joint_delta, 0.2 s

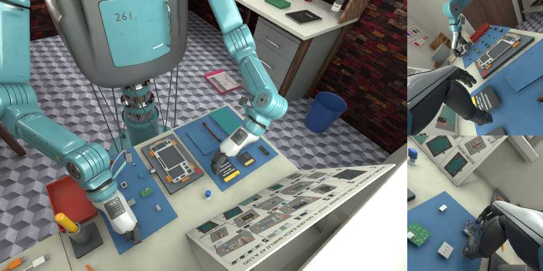R joints 23 29 -28 89 17 -58 29, 528 -262 11, -1 0 -100, 100 0 -1, 22, tips 16 21 106, 16 73 108, 6 43 74. L joints 47 11 -38 63 63 -73 -64, 524 65 51, 1 0 -100, -9 100 0, 81, tips 15 1 124, 21 -94 125, 4 -94 125. Torso joints 319. Base. Camera 761 -257 641, -47 42 -77, 58 81 9

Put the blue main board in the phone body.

R498497499492497509500500t500499501i500500500m500500499 Lt500500500i500500500m500500500
